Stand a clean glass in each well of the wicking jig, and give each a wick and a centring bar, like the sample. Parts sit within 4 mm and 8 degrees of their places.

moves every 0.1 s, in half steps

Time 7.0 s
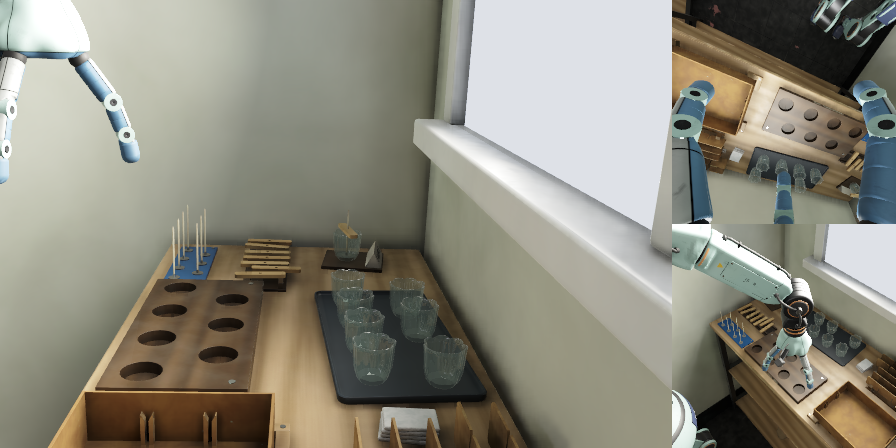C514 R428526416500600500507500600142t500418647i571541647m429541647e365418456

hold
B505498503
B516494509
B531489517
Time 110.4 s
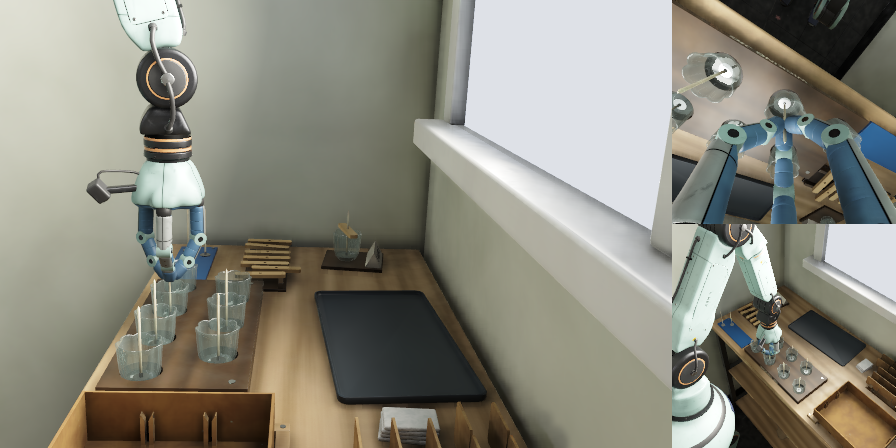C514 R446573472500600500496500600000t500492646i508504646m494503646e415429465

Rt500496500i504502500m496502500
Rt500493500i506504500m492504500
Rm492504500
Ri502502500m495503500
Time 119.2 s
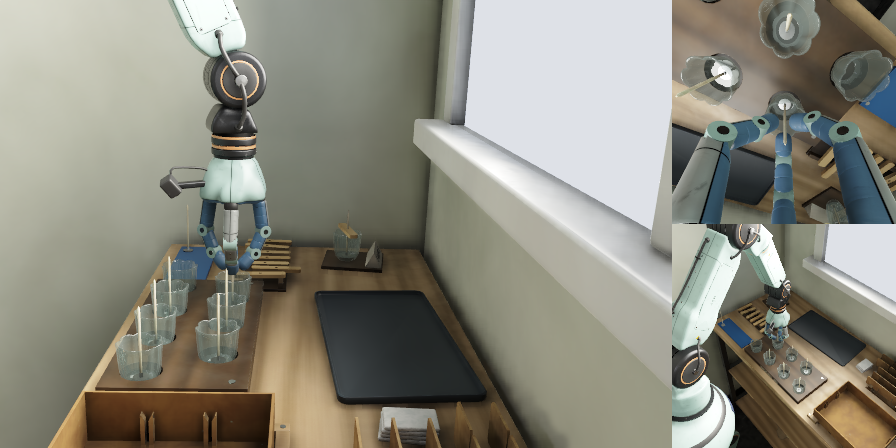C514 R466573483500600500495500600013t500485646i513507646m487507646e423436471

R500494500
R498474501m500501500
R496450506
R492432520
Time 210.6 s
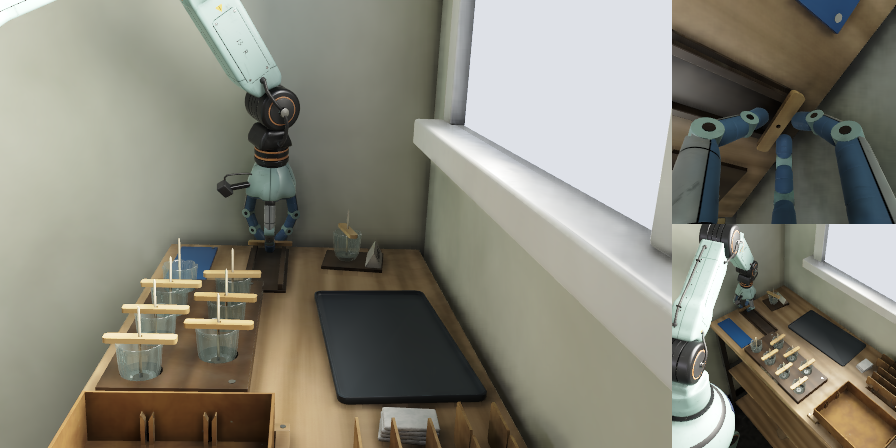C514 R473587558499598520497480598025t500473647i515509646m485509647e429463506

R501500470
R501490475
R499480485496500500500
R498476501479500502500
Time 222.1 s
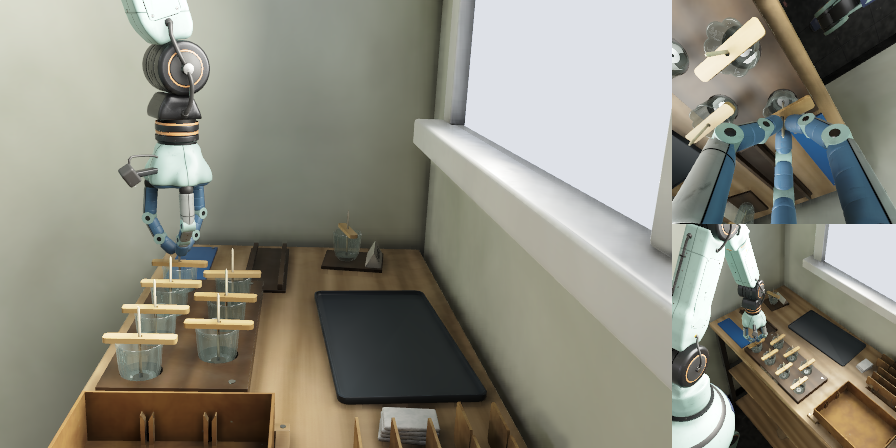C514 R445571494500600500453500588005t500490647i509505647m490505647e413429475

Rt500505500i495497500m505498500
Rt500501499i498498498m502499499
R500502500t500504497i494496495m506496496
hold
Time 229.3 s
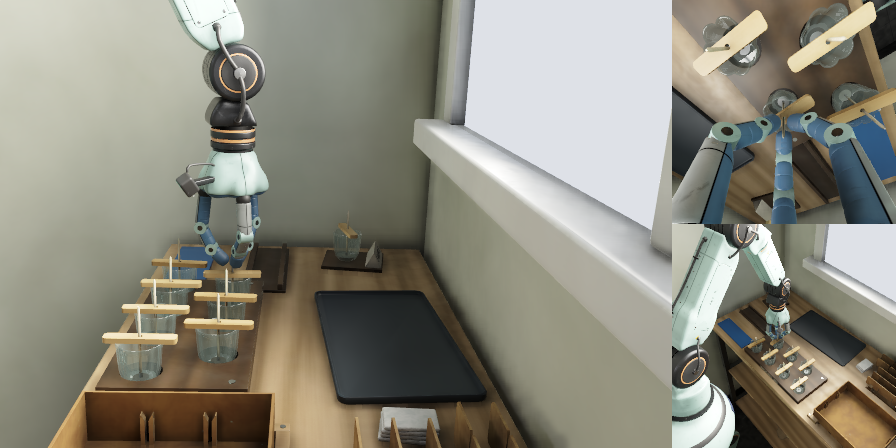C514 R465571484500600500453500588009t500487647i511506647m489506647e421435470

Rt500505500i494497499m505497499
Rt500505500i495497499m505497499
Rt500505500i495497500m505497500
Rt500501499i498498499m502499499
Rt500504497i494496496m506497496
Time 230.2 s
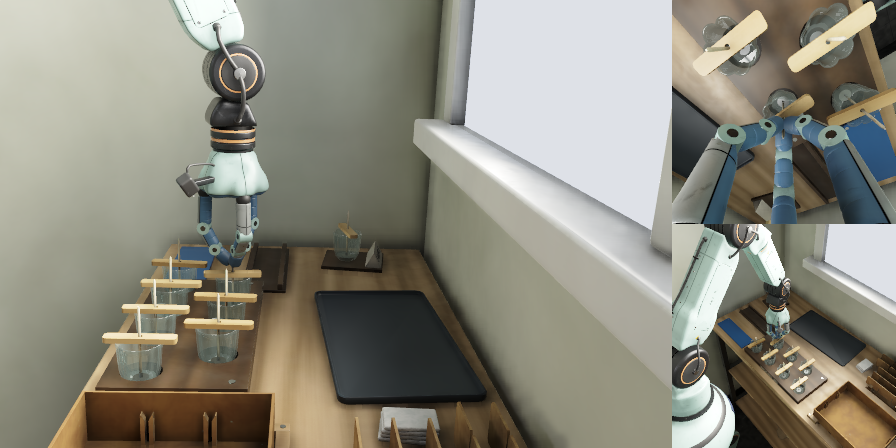C514 R465571484500600500453500588000t500492646i506504647m494503646e421435470

R500492500i495497497
R500486500
R500488500
hold
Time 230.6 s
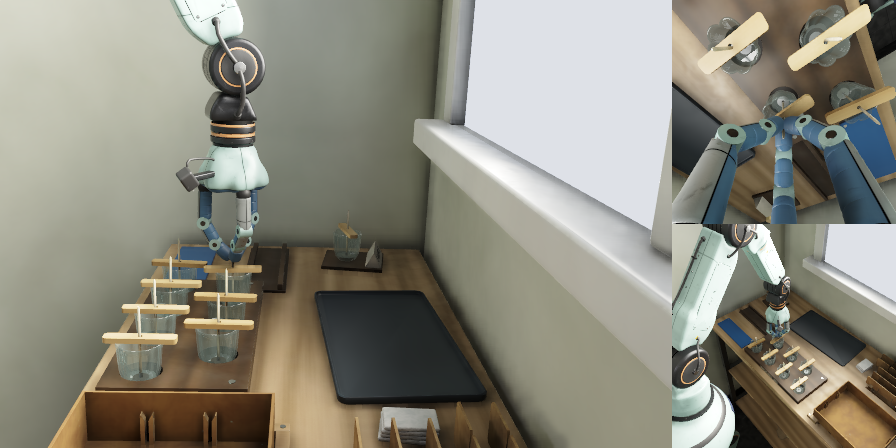C514 R465569484500600500453500588000t500492646i506504647m494503647e420434470

hold
hold
hold
hold
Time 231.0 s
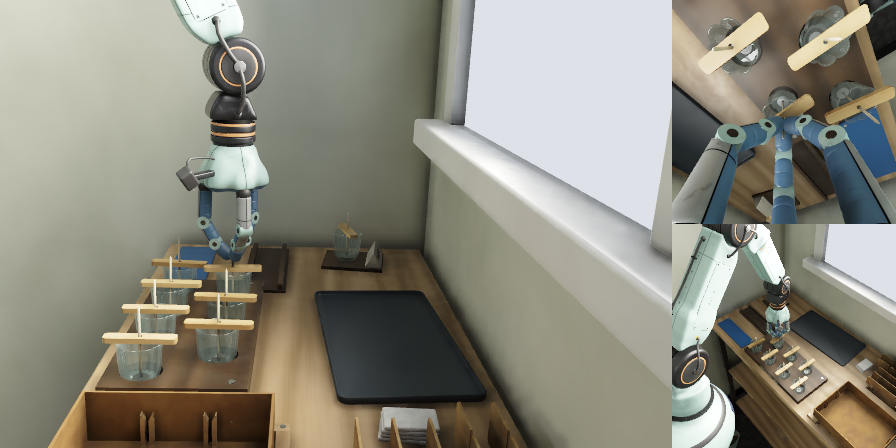C514 R465569484500600500453500588000t500492646i506504647m494503647e420434470

R499502498
R499504498502500499500
R499506498
R499508498
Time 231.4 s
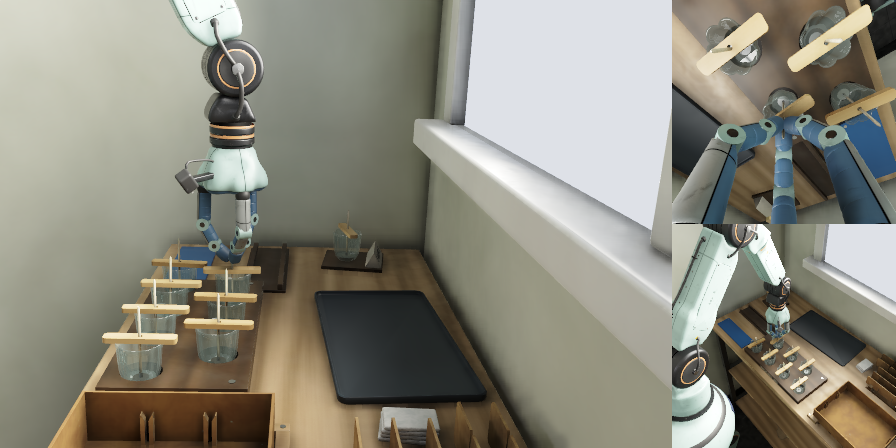C514 R465570483500600501453499588000t500492646i506504647m494503647e420434470

R500508500
R500508500
R500510500
R500510500
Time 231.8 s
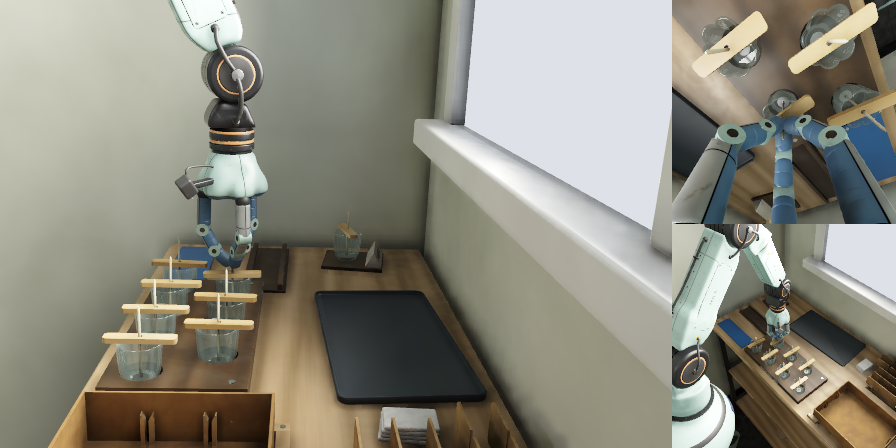C514 R465572483501600501453499588000t500492646i506504646m494503646e421435470

R500508500
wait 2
Rt500502500i498498499m502499499
R498504501t500499500i499500500m501500500
R497504504t500498500i502501500m498501500
R496504506t500496500i504502500m496502500
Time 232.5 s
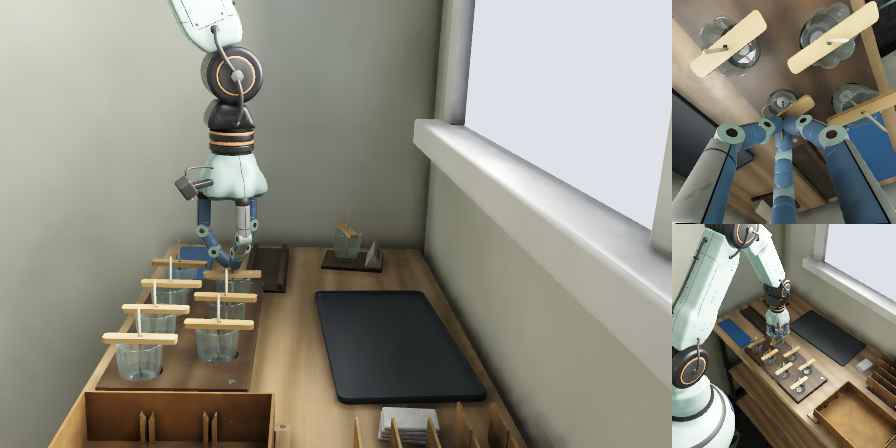C514 R465572484501600501453499588001t500490646i507504647m493504647e422435470

R494504510t500494500i507504500m493504500
R493502512t500494500
R495500509
hold
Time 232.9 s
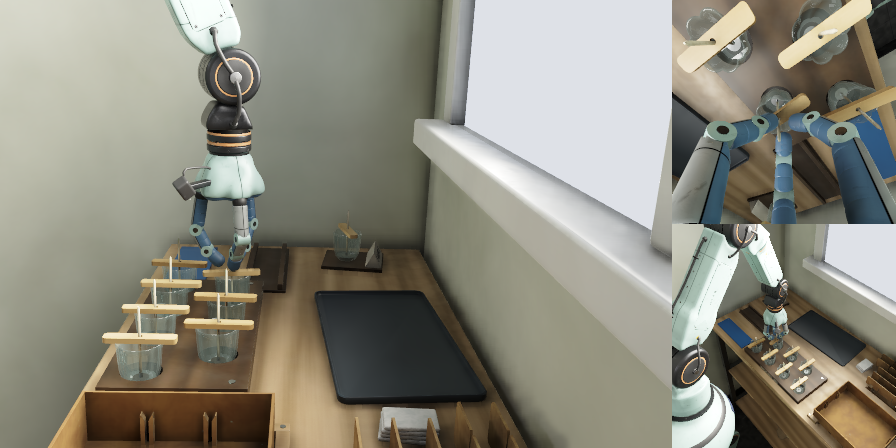C514 R464573486501600501453499588014t500484646i513507646m487507647e421435471

hold
hold
R501500497
hold
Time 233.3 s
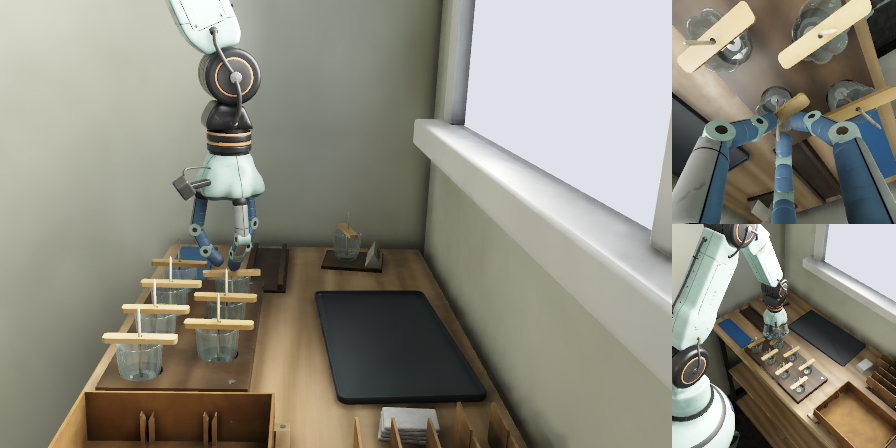C514 R464573486500600501453499588016t500483646i514508647m486508647e421435471

R503500496
R502500495
R502500495
R503500496
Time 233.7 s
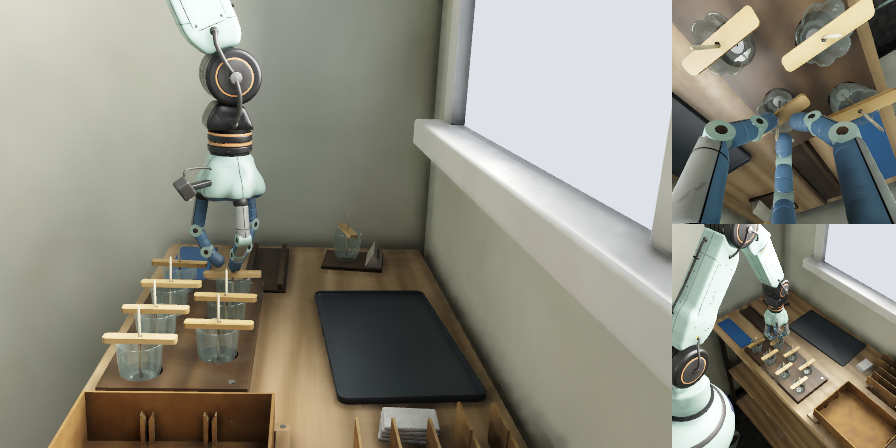C514 R464573485500600501453499588016t500483646i514508647m486508647e422435471

R504496494t500501500
R505490491
R502474495
R498454496
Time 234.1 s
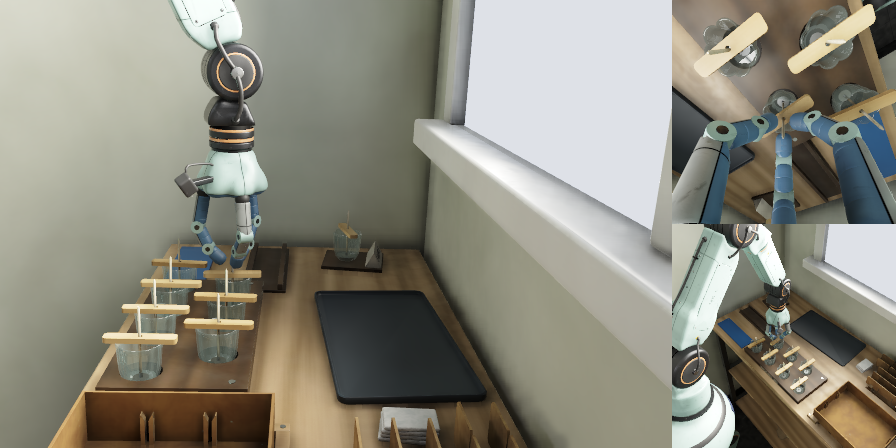C514 R465570483500600501453499588015t500484646i514508647m486508647e420434470

R488432495
R475424485
R453444472
R436480460
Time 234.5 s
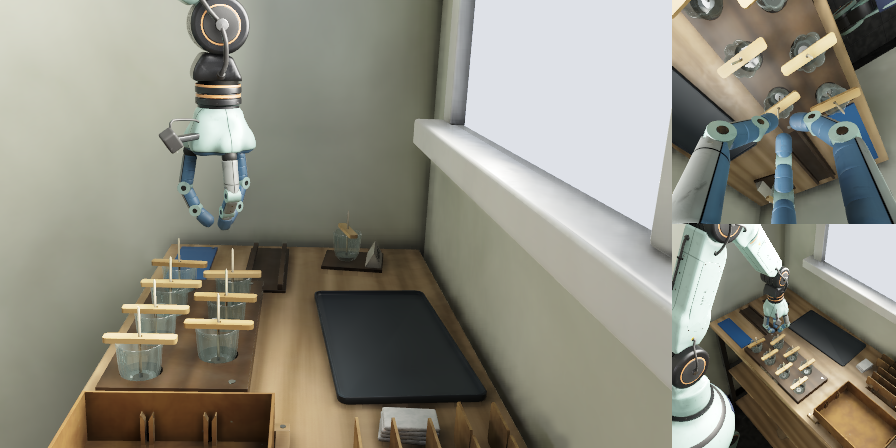C514 R459556480501600501453499588015t500484646i514508647m486508647e408424465

R432510457498500501500
R439528463
R461534475
R478532486499500503500
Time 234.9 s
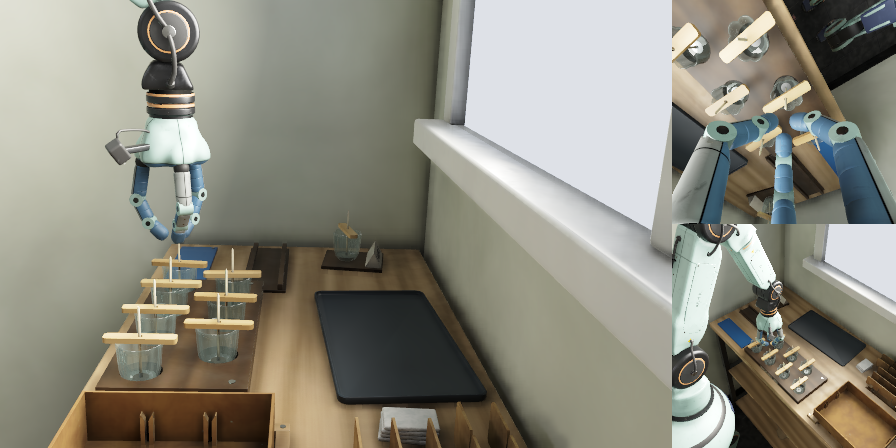C514 R447560472501600501453500588015t500484646i514508647m486508647e404422463

R491520495
hold
hold
hold
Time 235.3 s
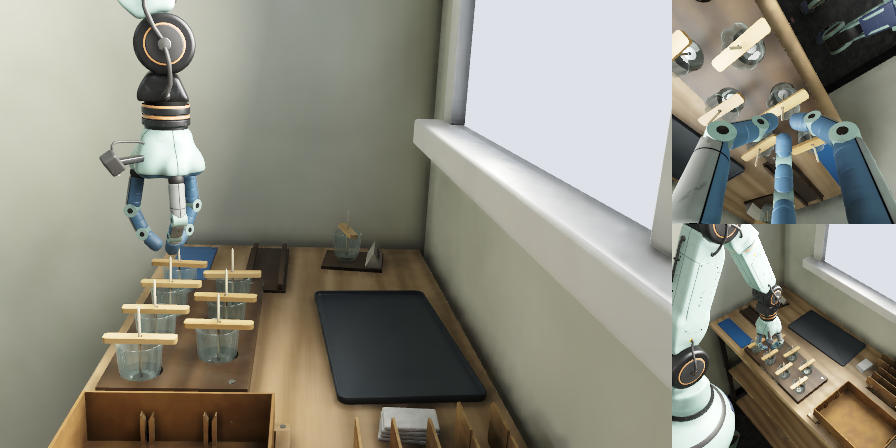C514 R446563472500600500453500588015t500484646i514508647m486508647e406423463

R501518502
R501534502
R502538499
R502532499
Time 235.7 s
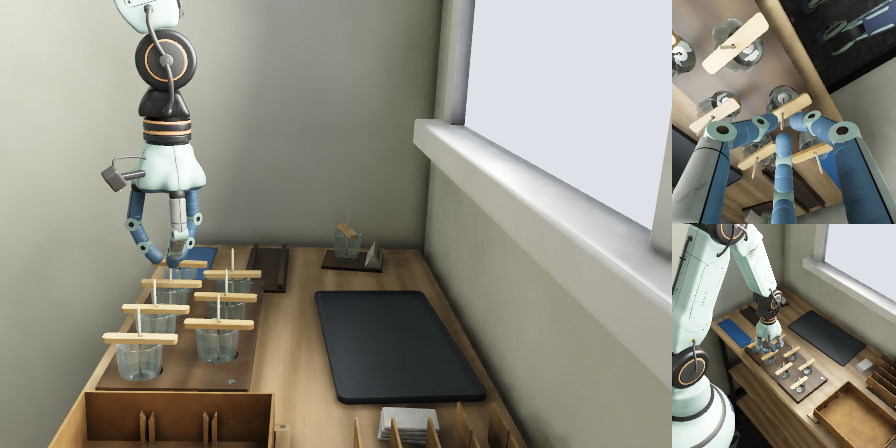C514 R446569472499600500453500588015t500484646i514508647m486508647e411427464

R500520500
hold
hold
hold
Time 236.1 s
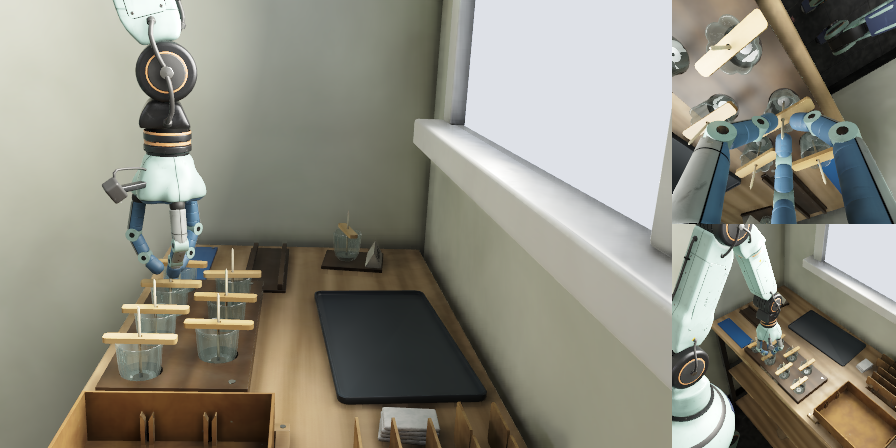C514 R446571472500600500453500588015t500484646i514508647m486508647e414428465

Rt500505500i496498500m504498500
hold
Ri496498500m505498500
Rt500505500i495497500m505497500
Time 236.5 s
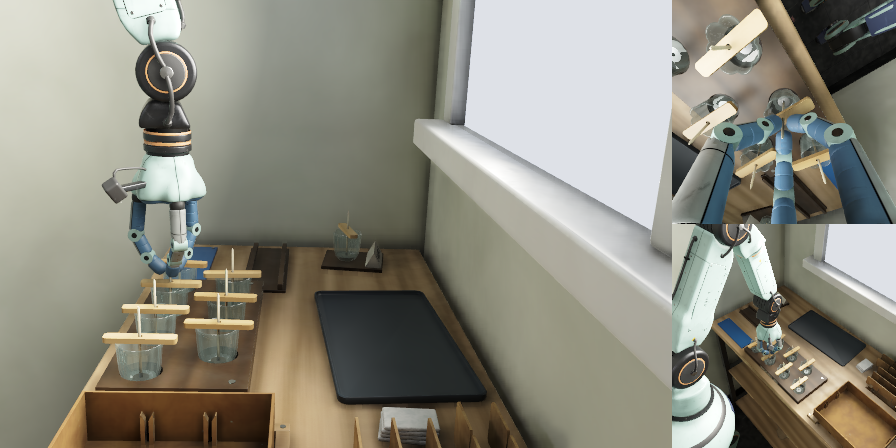C514 R446571472500600500453500588007t500489646i510506647m490506647e414428465

Rm505497500
Rt500505500i495497500m505497500
Rt500502500i499499499m502499499
Rt500503498i495497497m505497496
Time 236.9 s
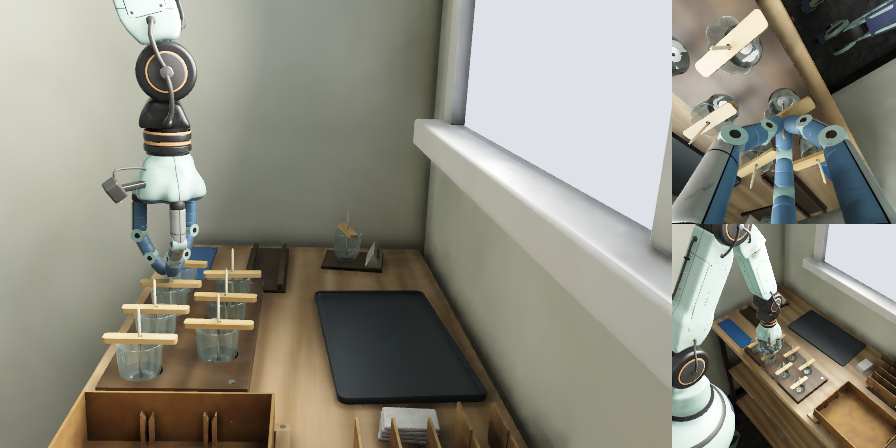C514 R446571472500600500453500588000t500492647i507504647m493504648e413428465

Rt500504497i494497496m506496495
hold
Ri495497497m505497497
hold
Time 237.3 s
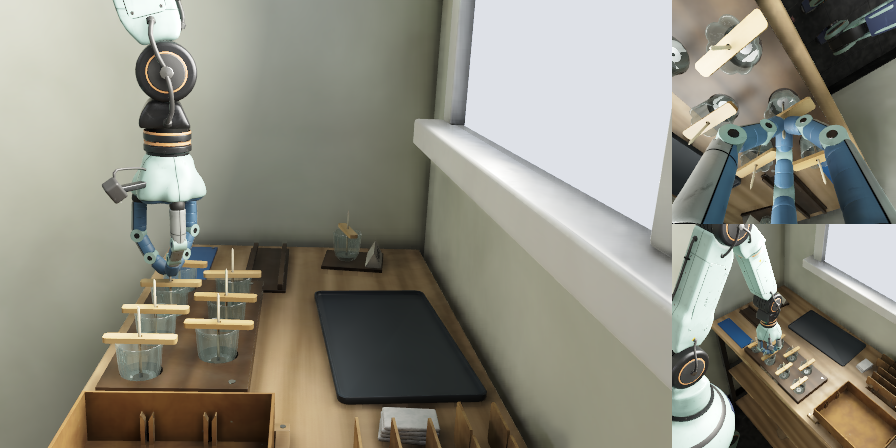C514 R446571472500600500453500588000t500492646i507504646m494504646e414428465

Rt500503498i497498498m503498498
hold
Rt500503499m503497498
R500498500
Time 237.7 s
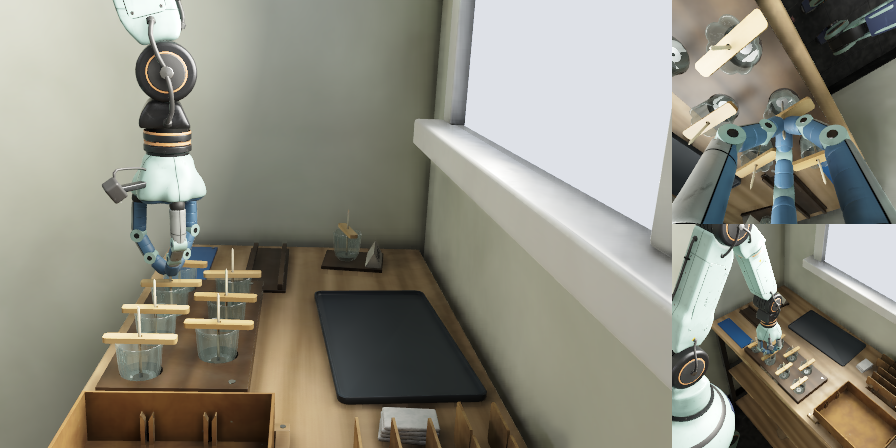C514 R446571472500600500453500588000t500492646i507504646m493504646e414428465

R500492500
R500486500
hold
R500496500
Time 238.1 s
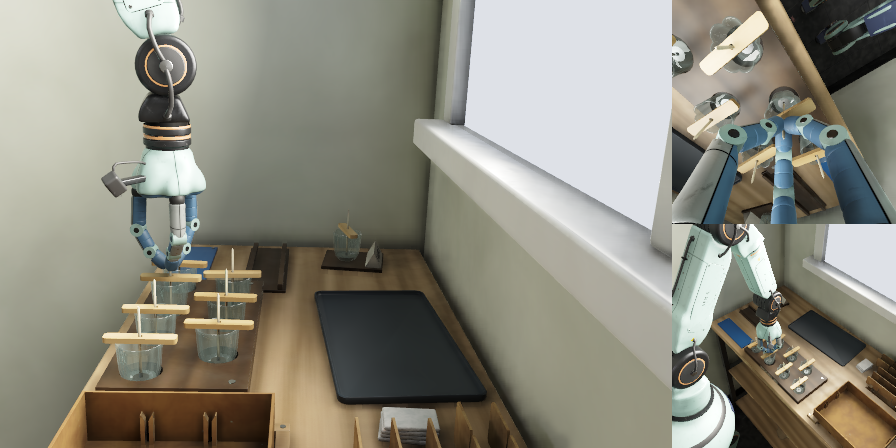C514 R446569472500600500453500588000t500492647i507504646m493504646e412427464

hold
hold
hold
R497502499
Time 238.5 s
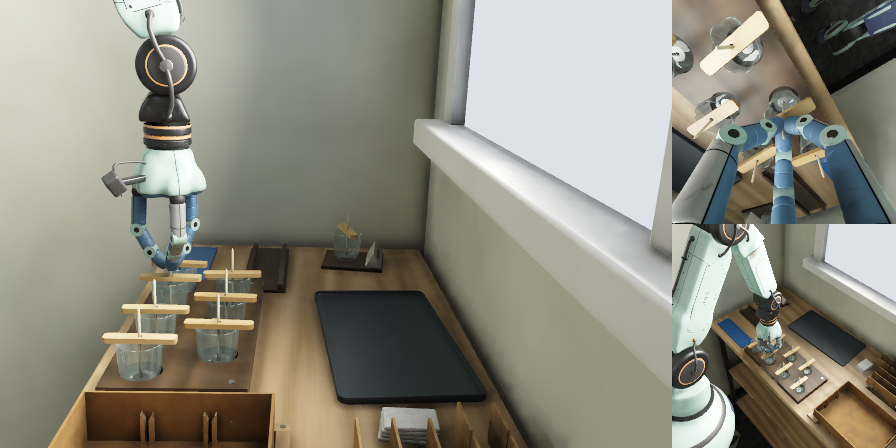C514 R446569472500600500453500588000t500492647i507504646m493504646e412427464

R497504499
R497506499
R500506500
R500508500
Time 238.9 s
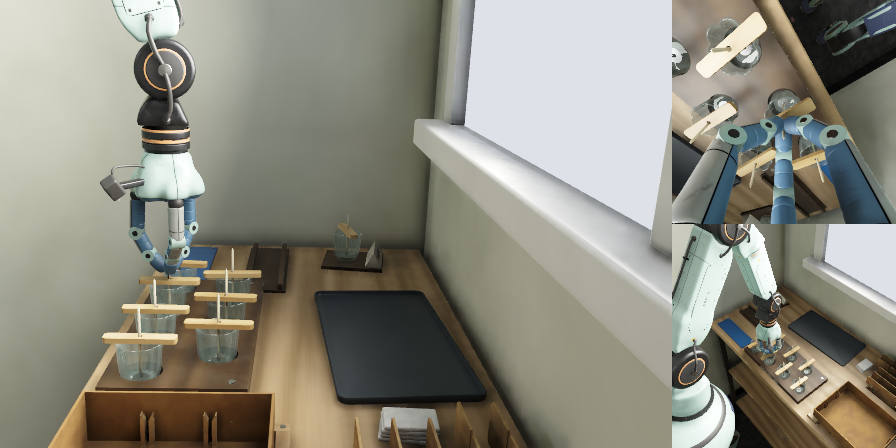C514 R446571472500600500453500588000t500492647i507504646m493504646e413428464

R500510500
R500510500
R500510500
hold
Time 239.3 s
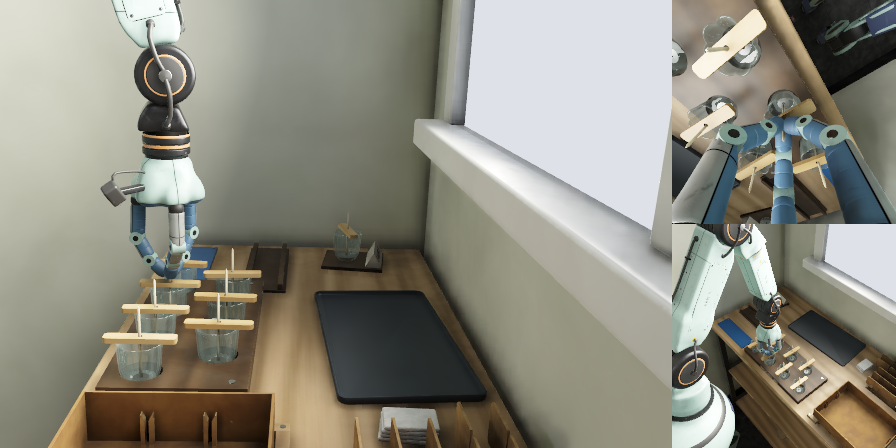C514 R446572472500600500453500588000t500492646i506503646m493504646e414429465

Rt500504498m504497498
Rm505497498
hold
Rt500503498m503498498
Rt500501500i499500500m501499500
Rt500499500i501501500m499500500
Rt500497500i503502500m497502500
Rt500495500i505502500m496502500
Rt500492500i506503500m494504500
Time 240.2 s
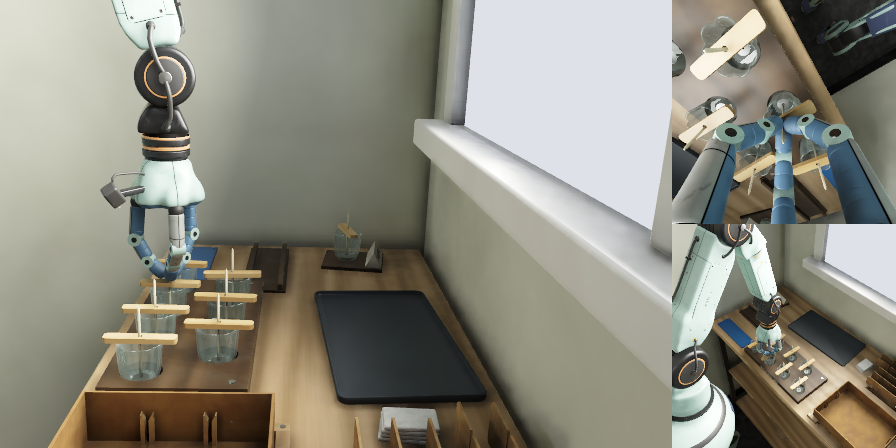C514 R446573472500600500453500588004t500490646i508505646m491505646e415429465

Rt500495500i505503501m496503500
hold
hold
R499500503
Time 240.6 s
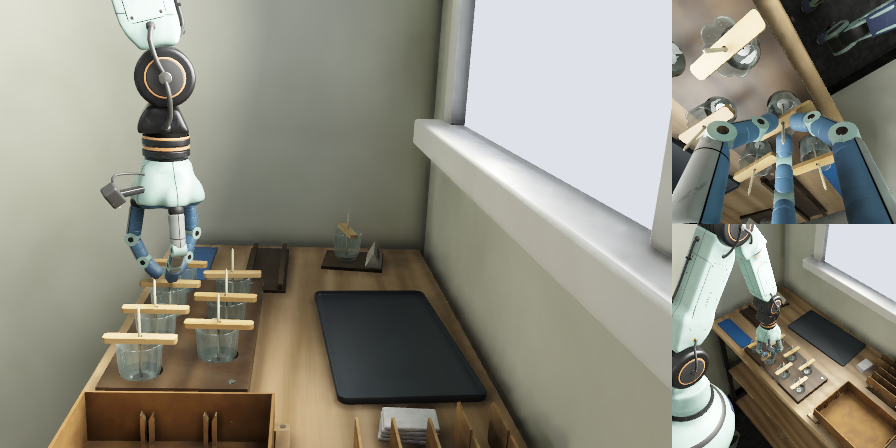C514 R446573472500600500453500588014t500485646i513508646m487508646e415429465

R496500506
R495500512
R495500512
R495500509
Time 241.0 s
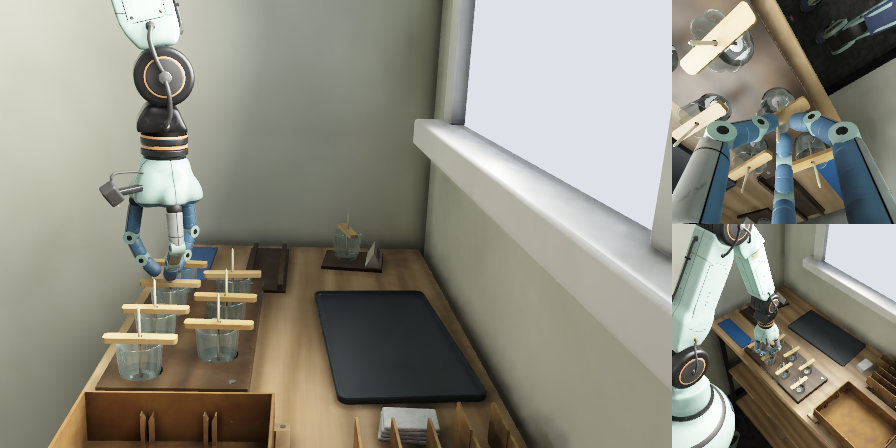C514 R445573474500600500453500588015t500485646i513508646m487508646e414429466

hold
R500500500
hold
R501498497
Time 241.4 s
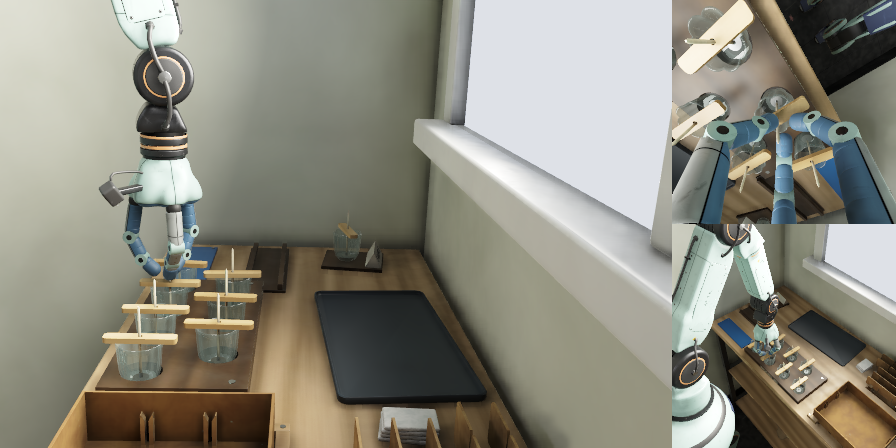C514 R444573474500600500453500588015t500485646i513508646m487508646e414429466

R505494493
R510490488
R506492490
hold
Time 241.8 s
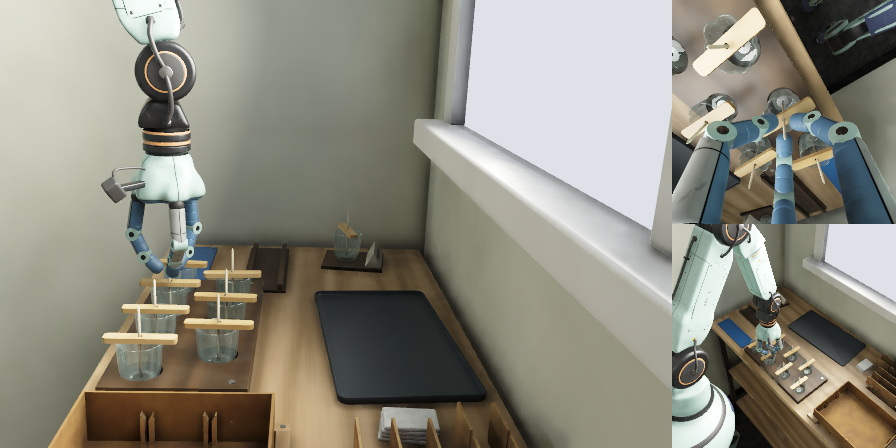C514 R446571472500600500453500588015t500485646i513508646m487508646e413428465

hold
hold
R502500499t500504500i496498500m504498500
R504500498
Rt500504500i496498500m504497500
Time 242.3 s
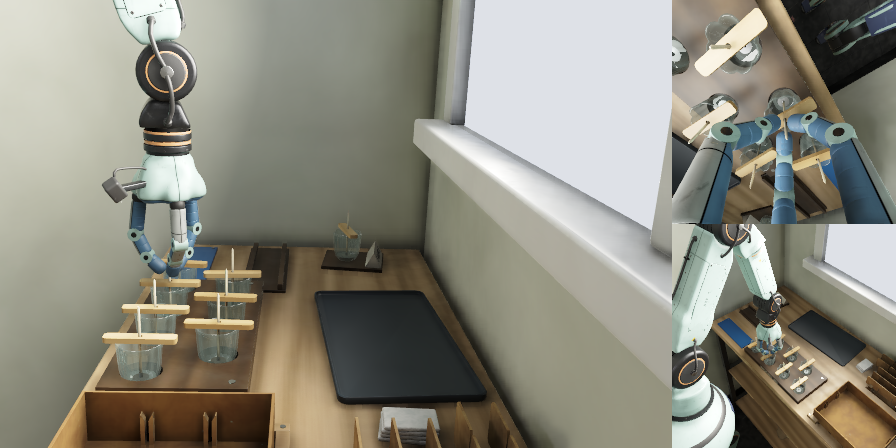C514 R446571472500600500453500588008t500488646i510506647m490507646e413428465

R500498500t500504500i496497500m504497500
R500496500t500504500i496497500m504497500
R500496500t500504500i496497500m504498500
R500496500t500504501i495498500m505498500
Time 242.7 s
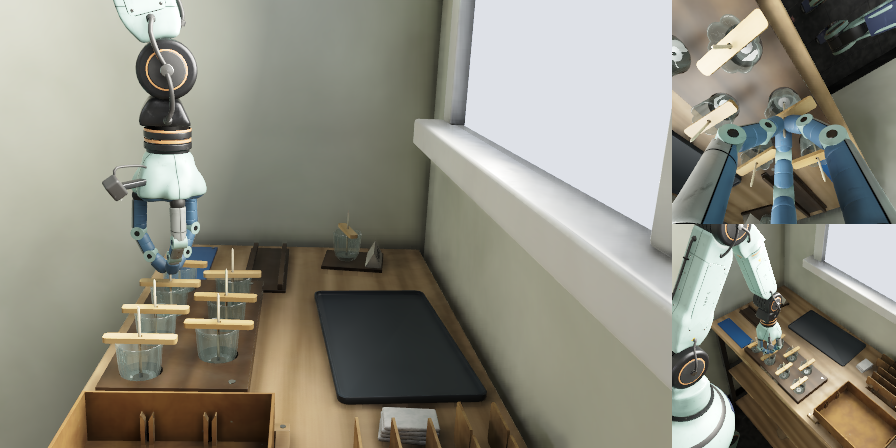C514 R446570472500600500453500588001t500492647i508504647m492504647e413428465

Rt500501500i498499499m502499499
R500496500t500503498i494497496m506497496
R500496500t500503497i493496495m507496495
R500496500m506497496
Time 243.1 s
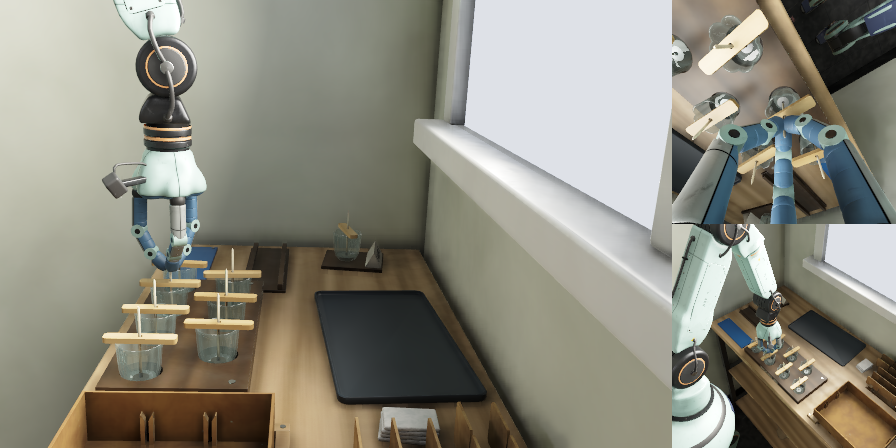C514 R446570472500600500453500588000t500493646i507503647m493503647e412427464

Ri494497497
R500498500i494498497
hold
hold
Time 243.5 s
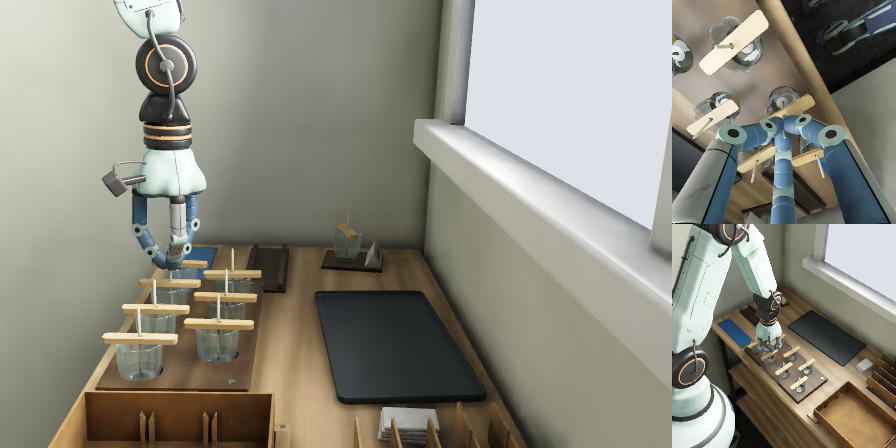C514 R446569472500600500453500588000t500493646i507503647m493503646e412427464

hold
R497506499
R495514498
R496518497
R501516497
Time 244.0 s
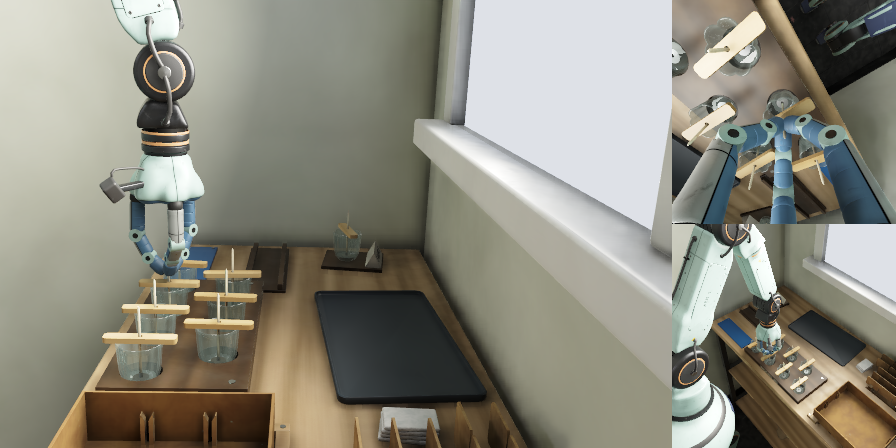C514 R445571472500600500453500588000t500493646i507503647m493503646e414428465

R502510499
hold
hold
R500492500
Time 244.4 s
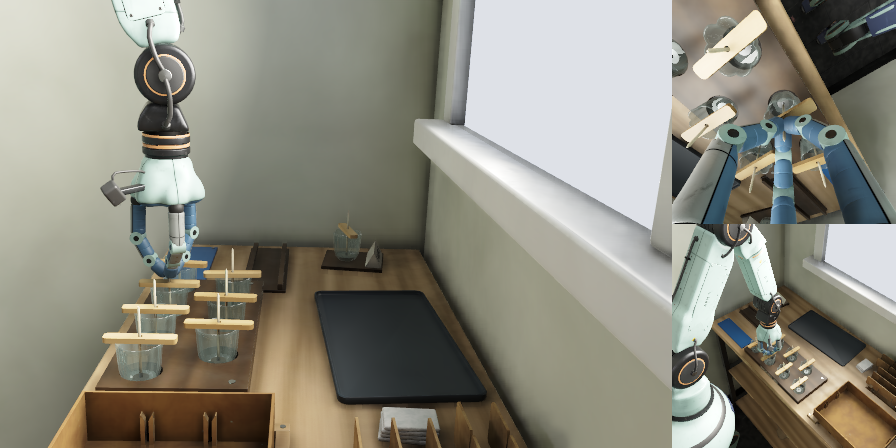C514 R446572472500600500453500588000t500493646i506503646m493503646e414429465

R500480500
R500484500
hold
hold
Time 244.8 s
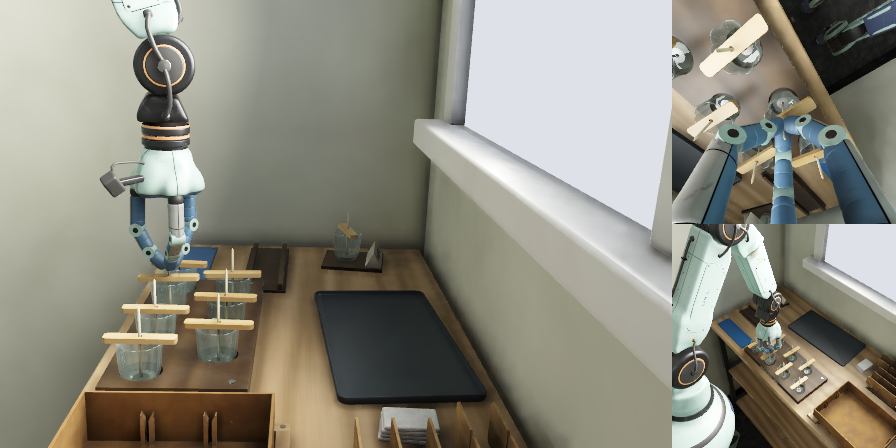C514 R446569472500600500453500588000t500493646i507503647m493503646e412427464

R500500500
hold
R502502499500500504500
R504504500499500507500
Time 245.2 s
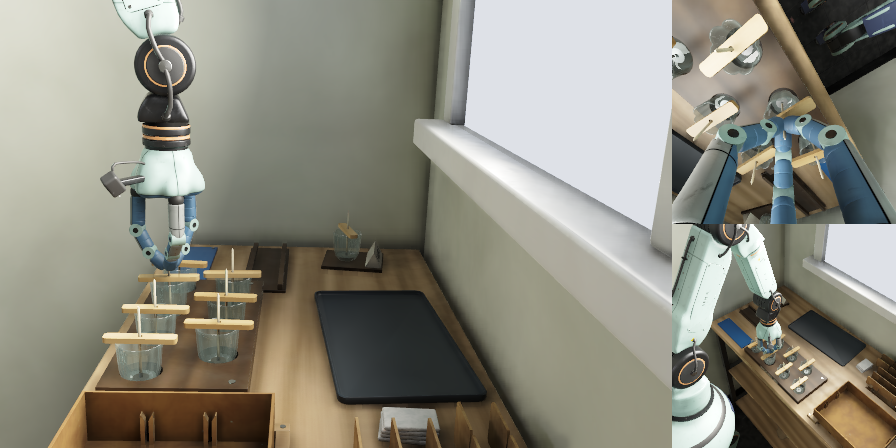C514 R446569471499600500453500588000t500493646i507503647m493503646e412427464

R503506501
R501508502501500502500
R500510500
R500510500
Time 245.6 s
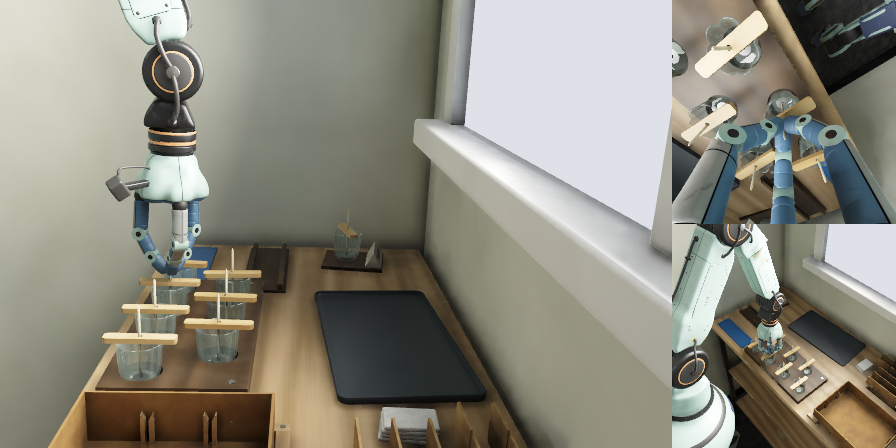C514 R446571472496600500453498588000t500493646i507503647m493503646e414429464

R500510500
R500510500i495497497m506499498
hold
hold
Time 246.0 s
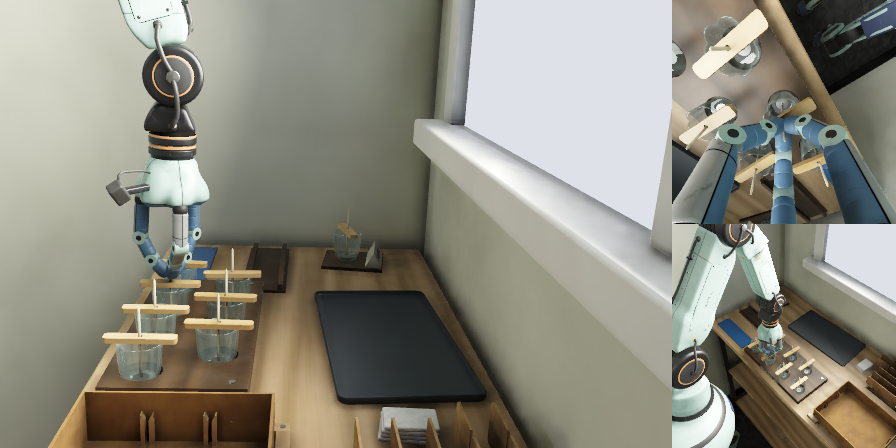C514 R446572472496600500453498588000t500493646i507503646m493503646e415429465

hold
Rt500502499i497499499m503499499
R498504501t500499500i499500500m500499500
R497504504t500498500i502501500m498501500
R495504507t500496500i504502500m496502500
R494502510t500493500i507504500m494504500
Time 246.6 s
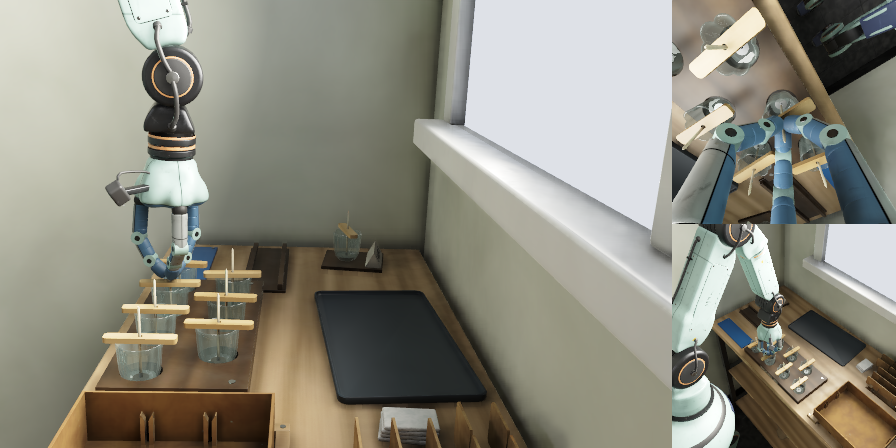C514 R446573472496600500453498588003t500490646i508503646m491504646e415429465

R495500512i506504500m495504500
R495500509i504503500
hold
hold
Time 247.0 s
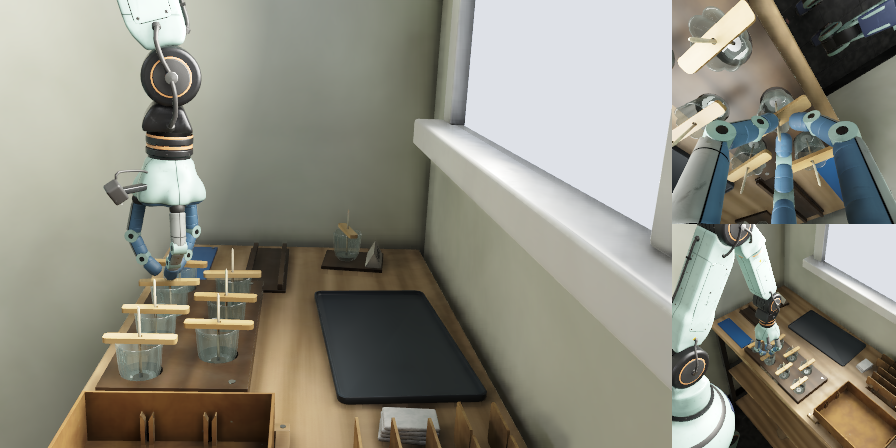C514 R445573474496600500453498588015t500484646i514507646m487508646e415429466

hold
R501500497
R503500496
R503500496
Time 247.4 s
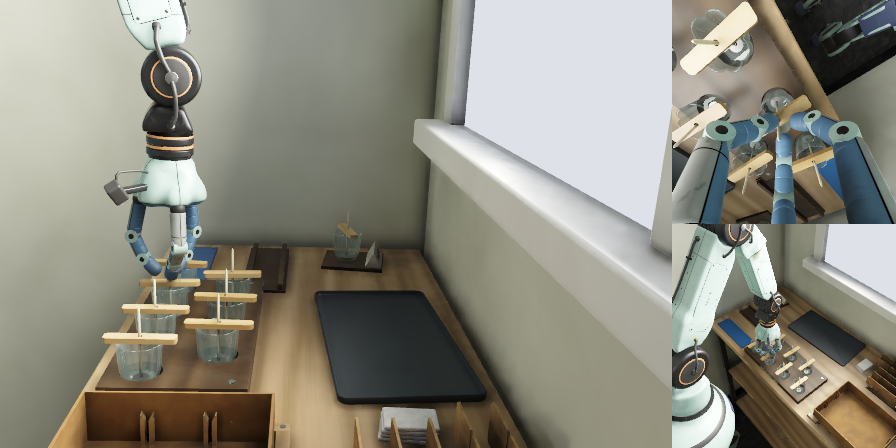C514 R445573473496600500453498588015t500484646i514507646m486508646e415429466

R503500496
R503500496
R502500495
R504498494
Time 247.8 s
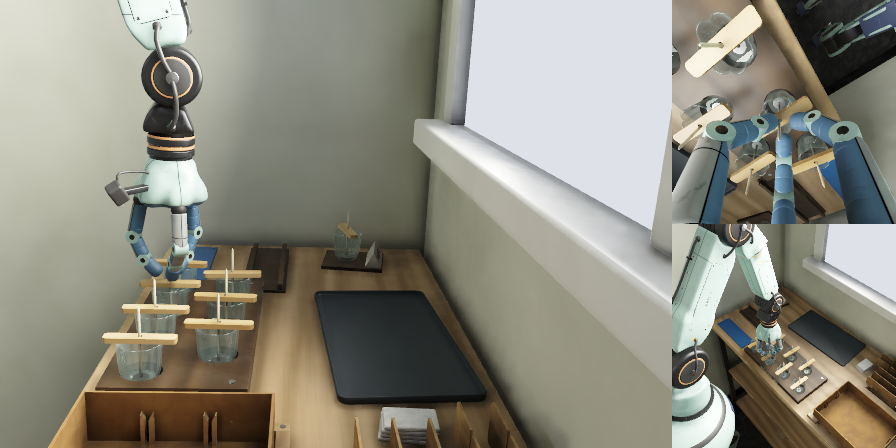C514 R446573472496600500453498588015t500484646i514507646m486508646e415429465

R505492491
R503470492
R501450488
R499444467499500498500
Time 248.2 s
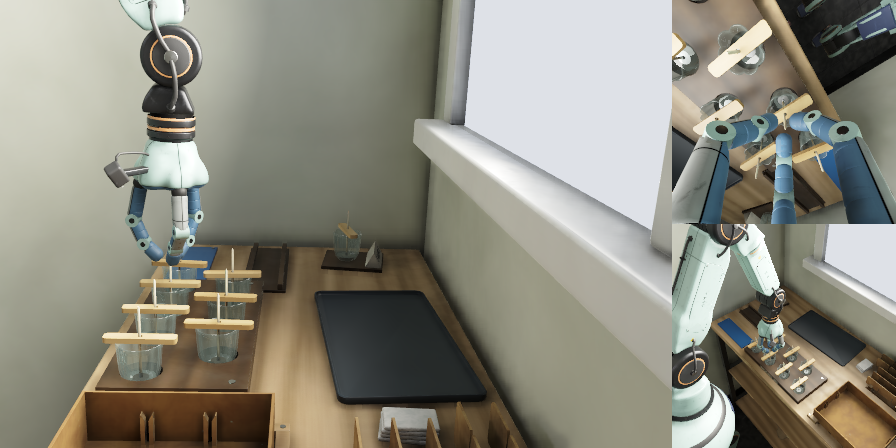C514 R446565470497600500453498588015t500484646i514507646m486508646e410426463

R500454440
R501478421500500496500
R500506418
R501516433499500498500
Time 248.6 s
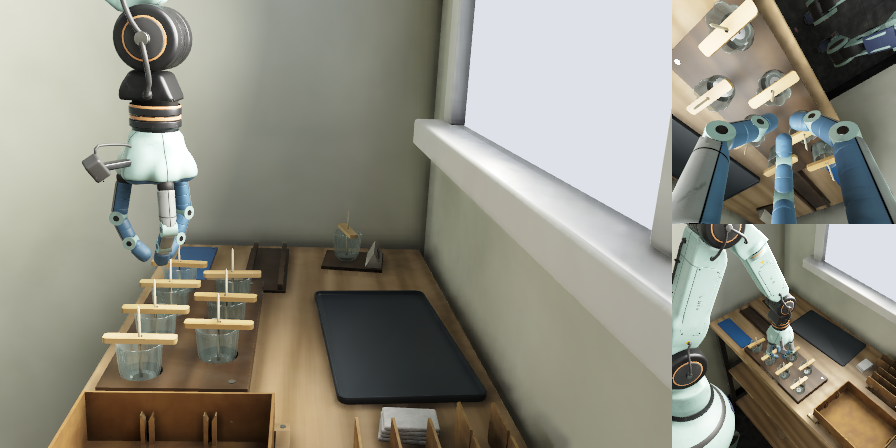C514 R446562454499600501453499588015t500484646i514507646m486508646e405423456

R500512455
R499506476
R500502491499500498500
hold
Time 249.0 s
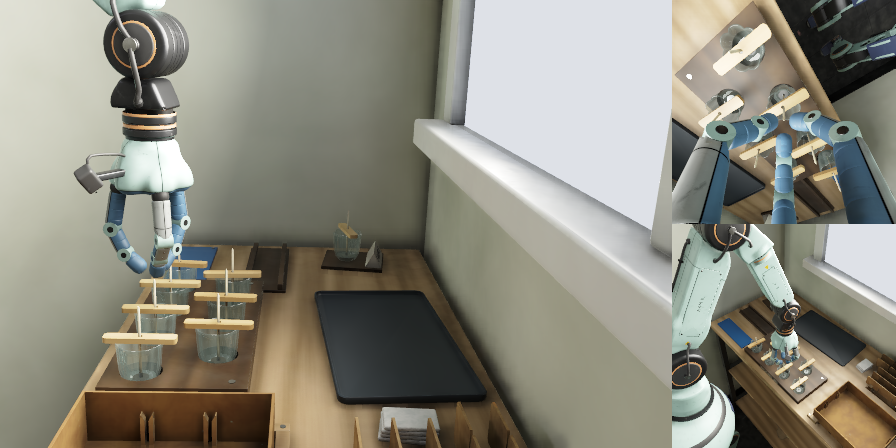C514 R446563449500600501453499588015t500484646i514507646m486508646e406423454

hold
R501518502
R502534504
R501538502
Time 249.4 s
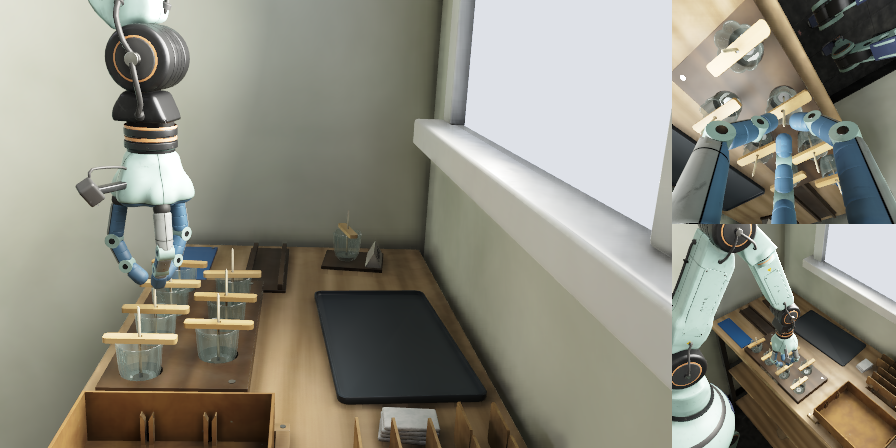C514 R446568450500600500453500588015t500484646i514507646m486508646e410425454

R500532500
R500520500
hold
hold
hold
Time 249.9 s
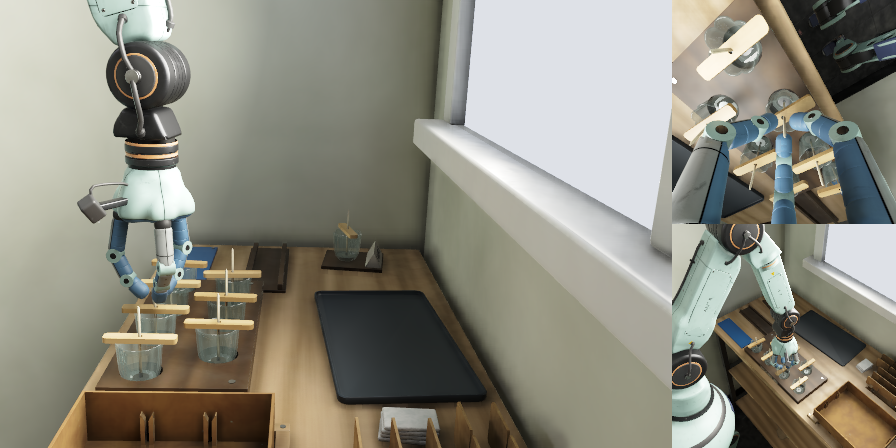C514 R447571450500600500453500588015t500484646i514507646m486508646e414428454

Rt500504500i496498500m504498500
hold
Rm504498500
Rt500504501i496498500m504497500
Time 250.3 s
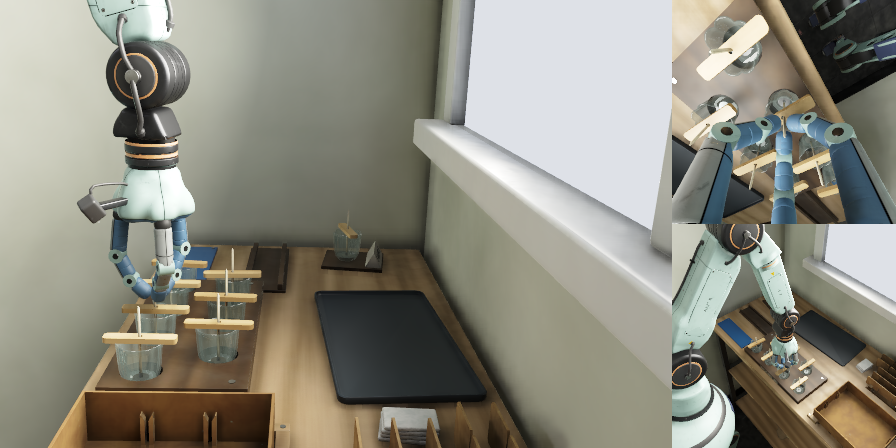C514 R447571449500600500453500588007t500488646i510506646m490506647e414428454

Ri496498500m504497500
Rt500504500i496498500m504497500
Rt500505500i496498500m505497500
Rt500502499i499499499m502499499
Rt500504497i494497496m506497496
